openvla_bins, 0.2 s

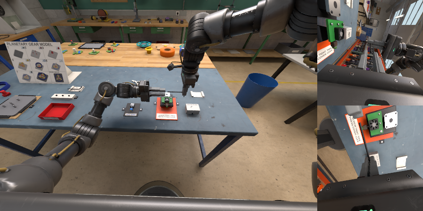R 135 -69 559, 0 68 73, 3 -73 68, 3. L 24 -71 559, 100 3 -2, 0 -67 -74, 17. Base. Head 1 48. Camera 523, 0 -68 -74

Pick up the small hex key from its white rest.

127 128 128 129 132 133 0 108 130 132 154 119 133 49 128 128 128 128 128
